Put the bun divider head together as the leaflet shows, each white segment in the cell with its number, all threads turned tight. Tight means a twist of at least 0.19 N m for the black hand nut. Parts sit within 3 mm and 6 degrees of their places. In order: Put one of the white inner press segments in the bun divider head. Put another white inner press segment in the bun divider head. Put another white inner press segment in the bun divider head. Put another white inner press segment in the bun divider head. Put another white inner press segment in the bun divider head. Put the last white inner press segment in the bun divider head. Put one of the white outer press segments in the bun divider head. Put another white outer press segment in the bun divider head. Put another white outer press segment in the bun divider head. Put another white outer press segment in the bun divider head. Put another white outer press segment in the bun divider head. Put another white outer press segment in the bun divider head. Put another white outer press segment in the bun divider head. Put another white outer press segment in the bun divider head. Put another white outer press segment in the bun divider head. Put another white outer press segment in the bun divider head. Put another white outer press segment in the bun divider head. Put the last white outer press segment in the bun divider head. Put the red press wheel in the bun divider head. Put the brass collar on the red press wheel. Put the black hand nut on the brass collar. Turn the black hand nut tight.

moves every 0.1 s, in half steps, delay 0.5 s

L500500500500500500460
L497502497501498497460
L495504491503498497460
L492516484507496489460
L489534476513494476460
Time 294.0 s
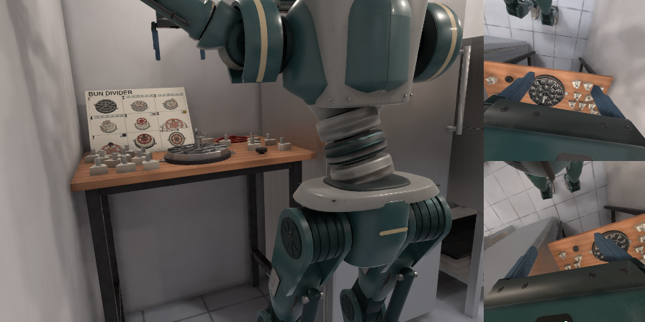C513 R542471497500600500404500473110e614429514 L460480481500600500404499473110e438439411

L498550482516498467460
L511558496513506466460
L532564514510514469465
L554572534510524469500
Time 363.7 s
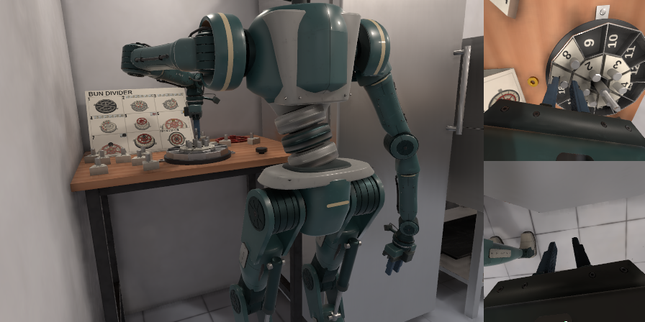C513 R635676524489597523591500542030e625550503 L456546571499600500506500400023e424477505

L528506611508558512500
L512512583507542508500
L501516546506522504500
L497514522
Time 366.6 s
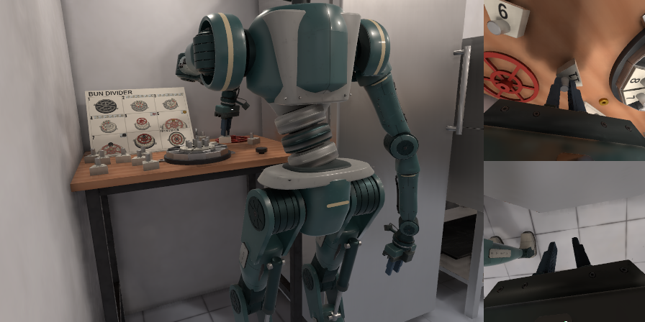C513 R635676524489597522591500542030e625550503 L481548602483598512441500419015e456481529

L488500364498422501500e445488447
L491502389498436501500
L495506425497456499500
L498512463497476499500
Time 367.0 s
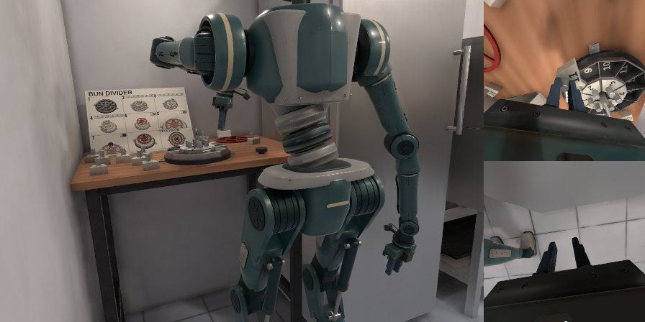C513 R635676524489597523591500542030e625550503 L478540575480598503489501401015e439471519

L499518485
L501516497498498501500
hold
L500504500
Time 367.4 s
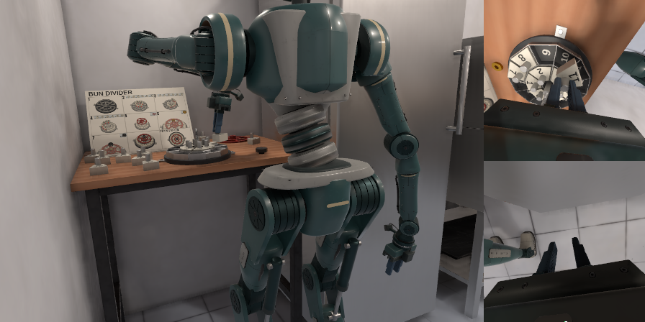C513 R635676524489597523591500542030e625550503 L475540547481598493544502410015e427469508

hold
hold
hold
L499502498
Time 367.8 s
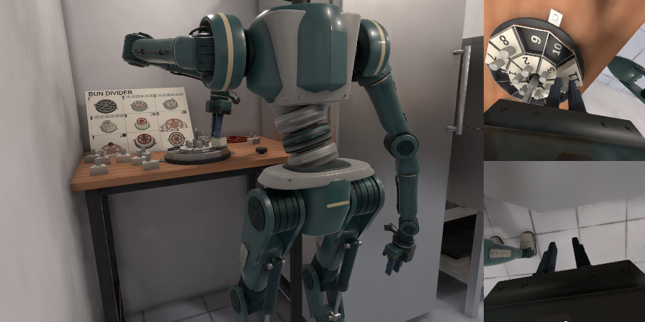C513 R635676524489597523591500542030e625550503 L475543543482598490553501415015e425471506

L497508499
L497518499
L500526500
L500528500
L500526500
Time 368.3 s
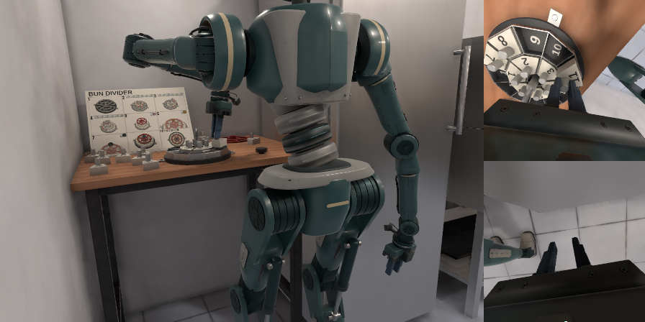C513 R635676524489597523591500542030e625550503 L475544542482598490553501415015e425471506

L500518500502500499500
L500510500502498499510
L500502500500498500508
hold
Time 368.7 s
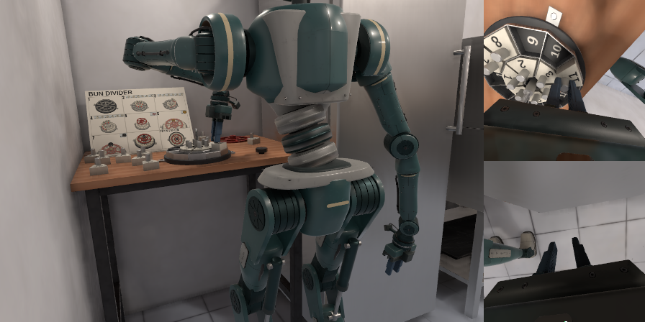C513 R635676524489597523591500542030e625550503 L475547542482598490553501415015e425473506

hold
L497498499
L490484495500498500500
L473468490500492500500
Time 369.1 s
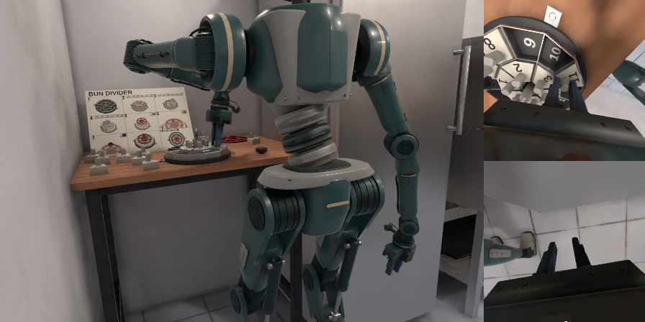C513 R635676524489597523591500542030e625550503 L475551542483598490554501416023e425475507

L441460476499482503500
L409462464498472505507e455476427
L392476457495466504500e452484413
L386492453495464504500
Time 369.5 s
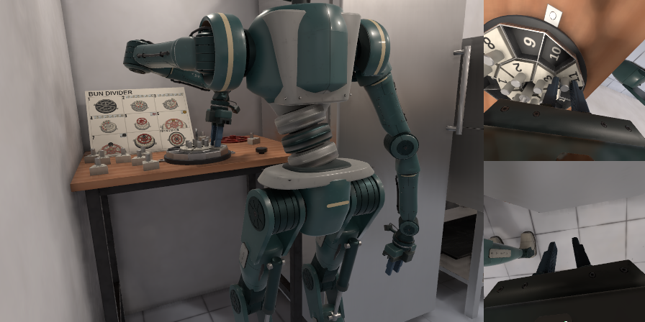C513 R635676524489597522591500542030e625550503 L474551542482598490554501416023e425475507

L382500453493464505500
L382500453493464505500
L382500453495462504500
L382500453495464504500
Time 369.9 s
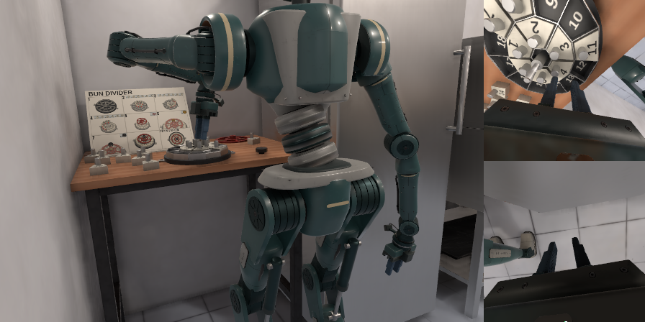C513 R635676524489597523591500542030e625550503 L459543536482597486567502426030e418471496

L384500454493464505500e493504437
L384500454493464505500
L384498454493464505500
L387500455492464503500
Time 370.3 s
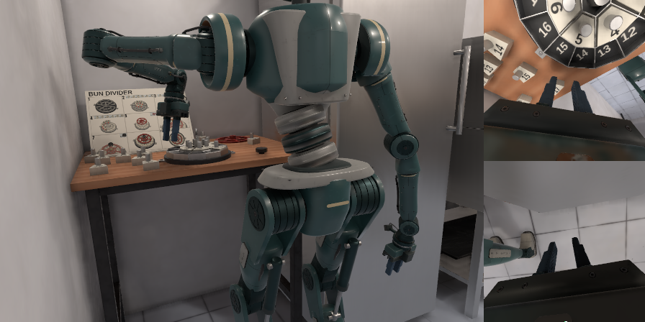C513 R635676524489597523591500542030e625550503 L434542526486596478585500447030e410472475

L390504458494466502500
L402508462494470502500
L433512473496480501500
L464516487498490501500
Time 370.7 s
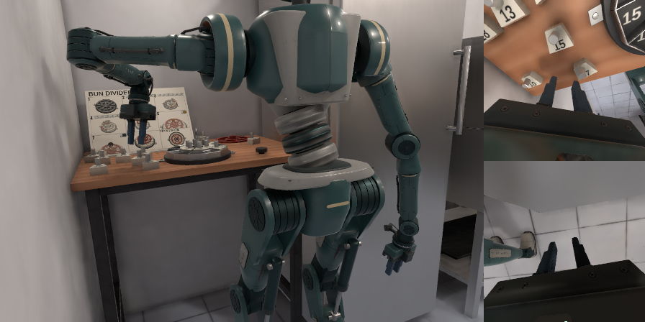C513 R635676524489597523591500542030e626549503 L408542515491595470596500473030e407474459

L484512497499496503500
L494506502
hold
L500502500500500500500
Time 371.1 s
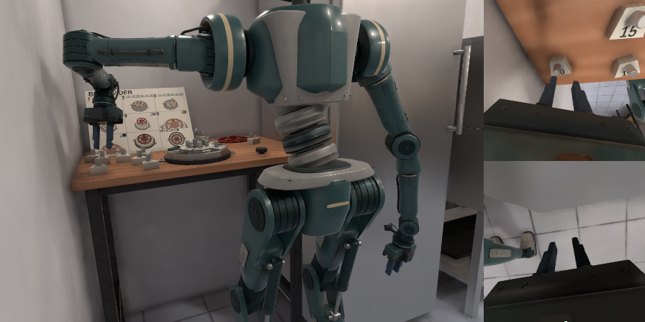C513 R635676524489597523591500542030e626549503 L386543506500594465600500498030e407476455

L500500500
hold
L500500500
L503508501
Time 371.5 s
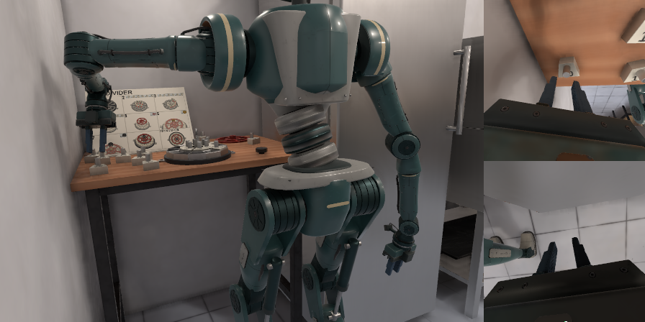C513 R635676524489597522591500542030e626549503 L383546505500593464600500501030e407477456

L504518501
L503528501497500499500e500498513
L501534502
L501530502500500500500
L501524497500500500479
hold
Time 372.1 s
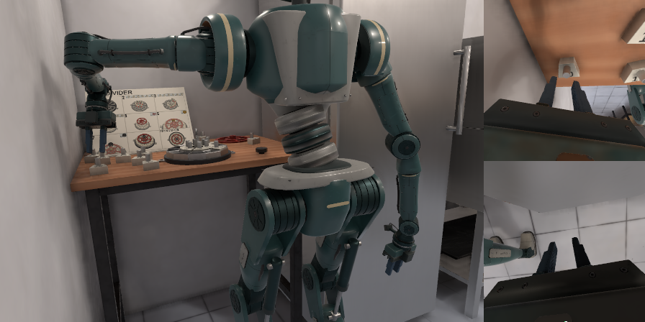C513 R635676524489597523591500542030e626549503 L383546505500593464600500501030e407477456

L500502500
hold
hold
hold
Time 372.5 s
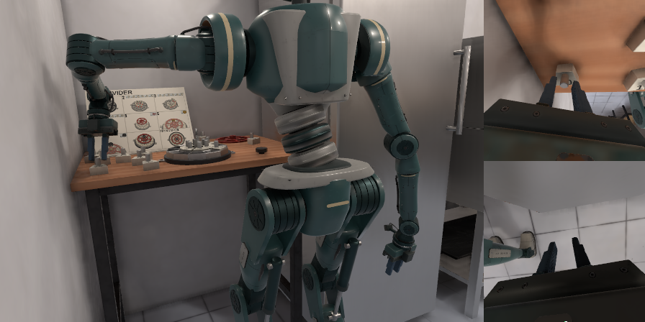C513 R635676524489597522591500542030e625550503 L383552505501593463600500501030e407478458

L503498501
L511484502500496500500
L529462505500488500500
L568430512502476499500
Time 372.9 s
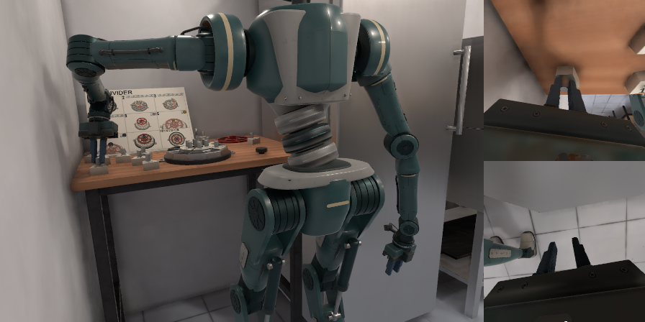C513 R635676524489597523591500542030e625550503 L383554505501593463600500501015e407478459

L605406520500464500500
L624406528500458500500
L631426535499454498500e502478512
L631458541497452499500
L629484548497452499500
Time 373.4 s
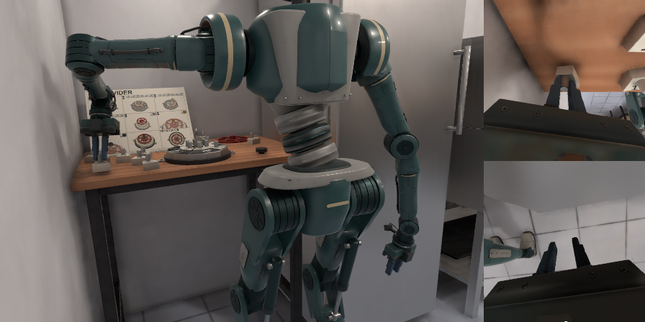C513 R635676524489597522591500542030e625550503 L386551506502593463600500504015e407477457

L625498554499454498500
L622500559501454497500
L620500564501452497500e511484566
L618500571499452498500e516480575
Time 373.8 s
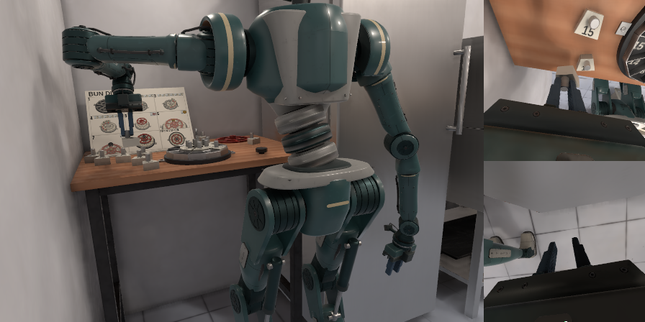C513 R635676524489597523591500542030e626550503 L411532511511593466594500533015e407474455

L614500577499452498500e522484581
L611502582500452500500e528488586
L604502584502454499500e534488584
L595506583501458497500
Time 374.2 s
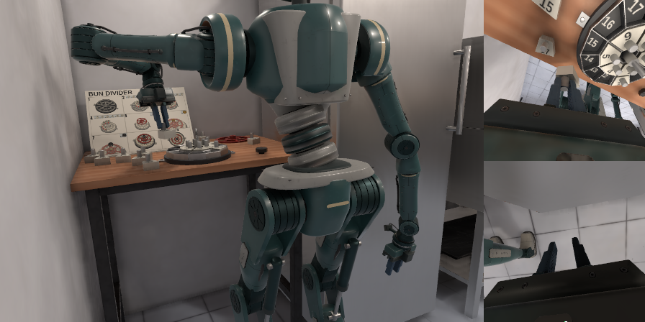C513 R635676524489597522591500542030e626550503 L438530522522593472577501563015e408471465

L567532563501470497500
L540556541502482499500
L517556519502490499500
L506542506
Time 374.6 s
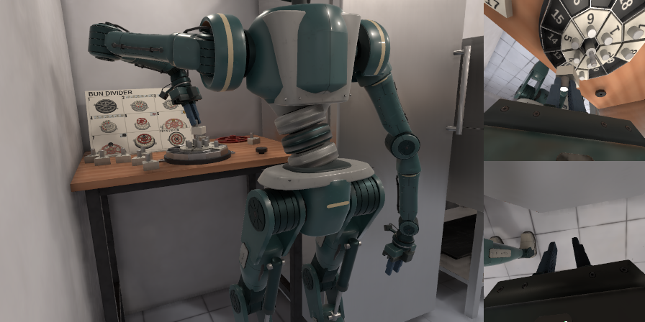C513 R635676524489597522591500542030e626549503 L463530538530593481550502587015e413467483

L501524502
L500512500
hold
hold
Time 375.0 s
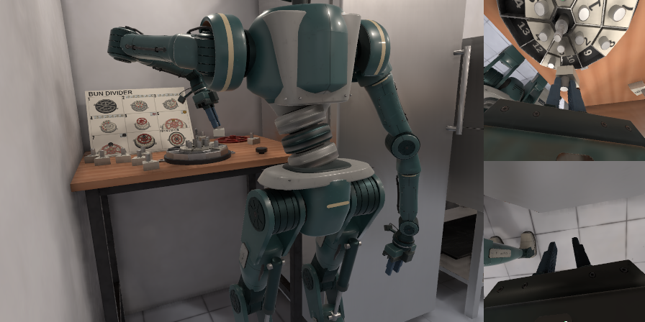C513 R635676524489597522591500542030e626549503 L477535551534593488530501595015e419469497

hold
L498504501
L498510501501498502500
L500518500
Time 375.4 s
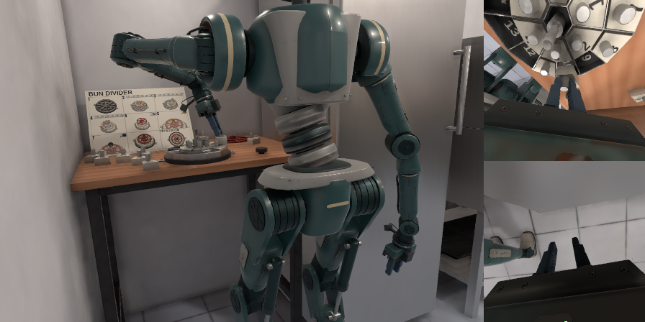C513 R635676524489597522591500542030e626549503 L478543553534593490528500596015e419471498

L500526500
L500530500
L500528500
L500520500
L500510500500500500510
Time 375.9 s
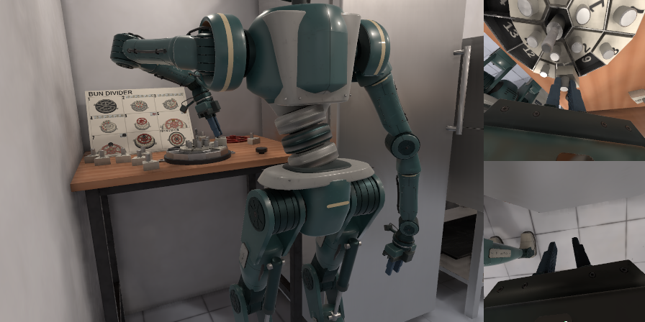C513 R635676524489597523591500542030e626549503 L478544553534594490527500596015e419472498

L500506500500500500508
hold
hold
L500496500
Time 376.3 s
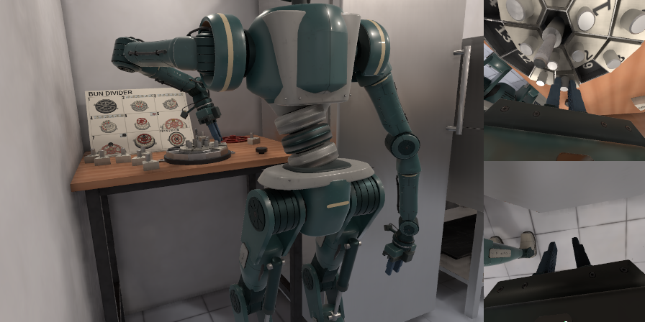C513 R635676524489597522591500542030e626549503 L478550553534594490527500596015e420475499

L500482500
L500468500
L501460502501502502500
L505462509501506504507
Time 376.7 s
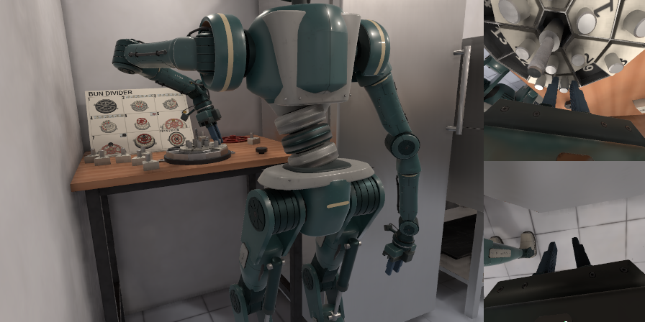C513 R635676524489597522591500542030e626549503 L478551553534594490527500596023e420475499

L516478535504522511500
L531496563507540521500
L544502590514554527500
L552502607521564531500e610486597
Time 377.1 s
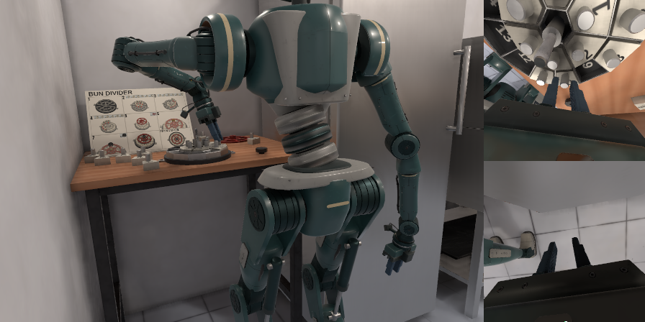C513 R635676524489597523591500542030e626549503 L478548553534594490527500596023e420474499

L556502616528570531500
L559500619531570527500
L562500622536572523500
L563500624538572518500
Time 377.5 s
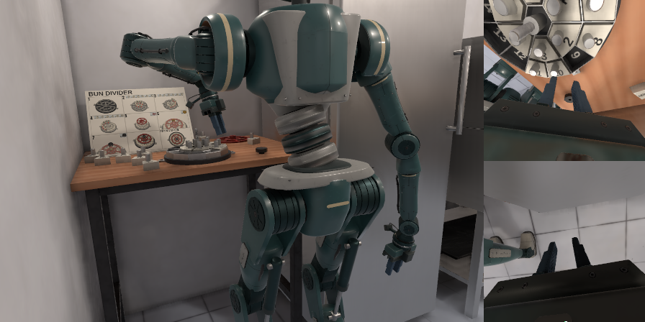C513 R635676524489597523591500542030e626549503 L482543560524596488542500591030e427470507

L561502619538566512500
L557506609537560508500
L539510575527542505500
L520516540515524501500
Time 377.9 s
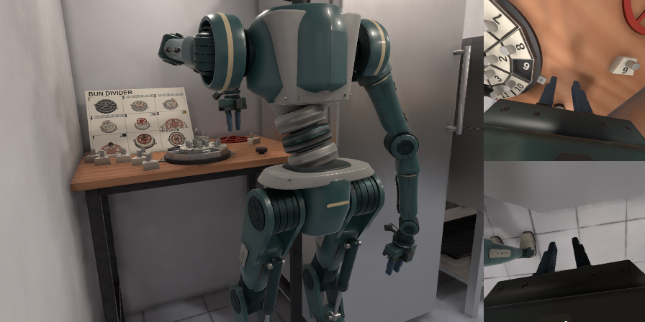C513 R635676524489597522591500542030e625550503 L494543585499600501581501559030e451469526

L509512518508510499500
L503506509504504501500
hold
hold
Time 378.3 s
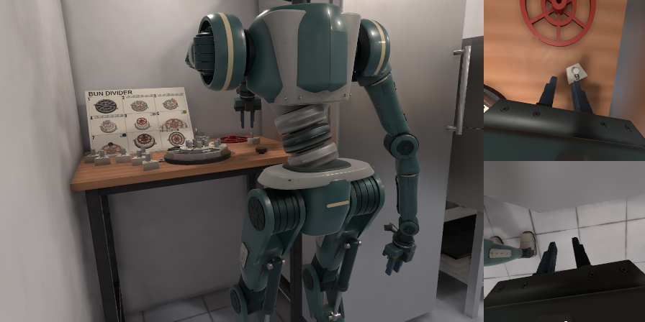C513 R635676524489597522591500542030e625550503 L507543610496596529599501512030e470475533

hold
hold
L499508498
L499516498
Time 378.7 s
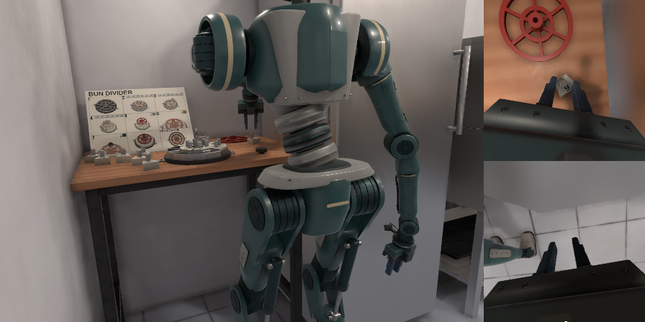C513 R635676524489597522591500542030e625550503 L510545616498593535600501501030e473478533

L499528498
L500534500
L500530500
L500522500500500500479
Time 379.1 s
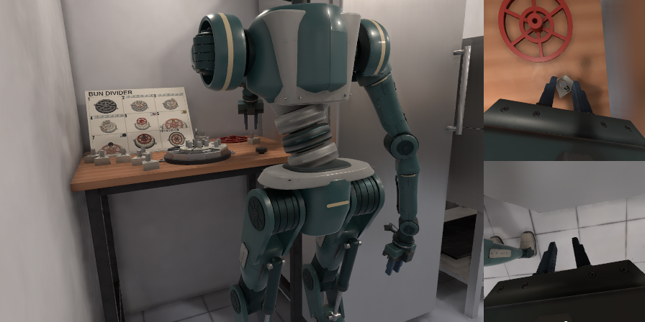C513 R635676524489597523591500542030e625550503 L510546616498593536600501501030e473479533

L500512500
hold
hold
L499496498500498500500
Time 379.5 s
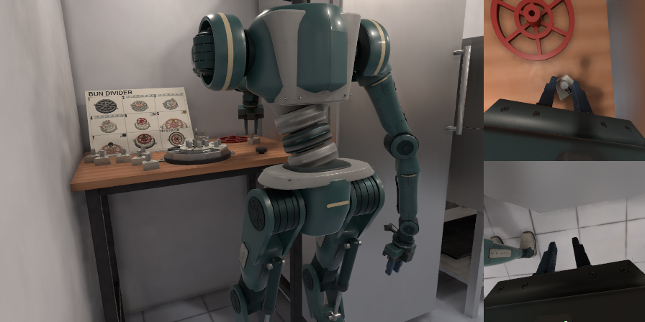C513 R635676524489597522591500542030e625550503 L510552616499593536600501501030e473482534

L492482490500492500500
L481464477500482500500
L459440449500460500500
L441426421499438498500
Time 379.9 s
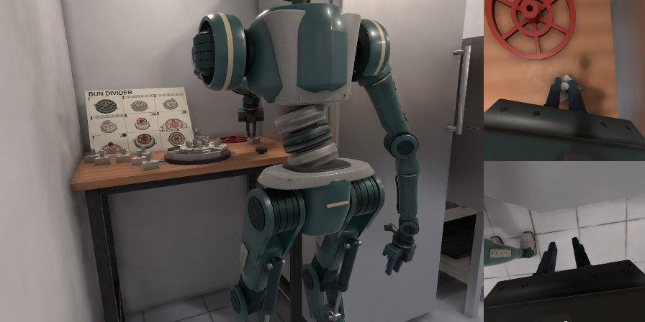C513 R635676524489597523591500542030e625550503 L510554616499593536600501501015e474483534

L428444402499426498500e434414468
L420474392498418501500e443432465
L418494387498414501500e448452465
L420500386497416499500e448468465
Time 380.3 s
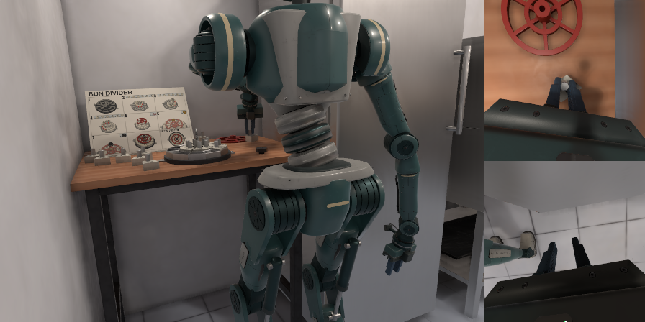C513 R635676524489597522591500542030e625550503 L507549612494593536599501512015e470479533

L422500387497416499500e449472463
L427500394498422501500e454480465
L446504419498440501500e465490474
L468508452498464501500e480498486
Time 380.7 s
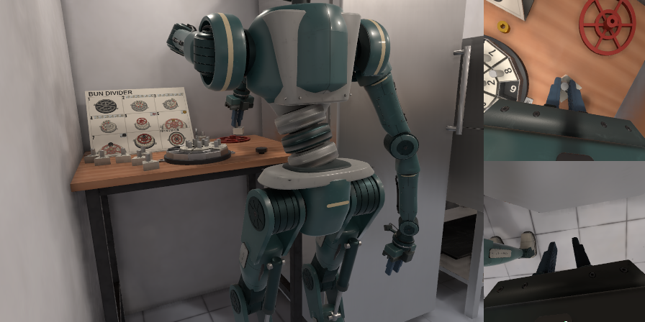C513 R635676524489597523591500542030e625550503 L491539590476593529577500563015e455462526

L486514477498482501500e495504498
L495518493
L500514500
L501506502
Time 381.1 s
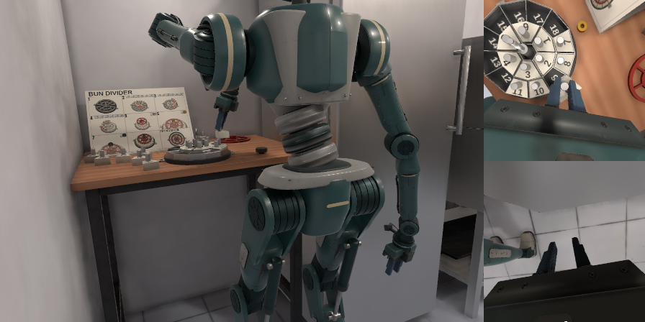C513 R635676524489597523591500542030e626550503 L475539567465593512529499596015e444455518

hold
hold
L501504502
L501510504
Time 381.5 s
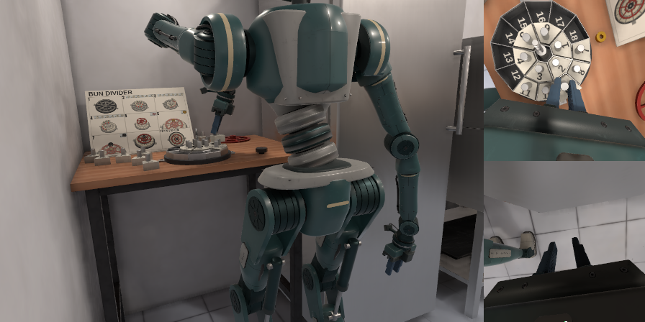C513 R635676524489597523591500542030e626550503 L472542563463593507518500598015e441456516

L501518504
L501524502
L500528500
L502528499
L502520499
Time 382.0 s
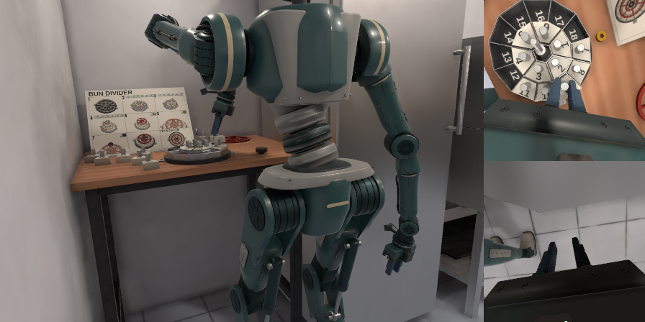C513 R635676524489597523591500542030e626550503 L472543563464593507518499598015e442456517

L500508500500502500510
L500504500501500497508
L500504500501500497500
L500500500500500500500
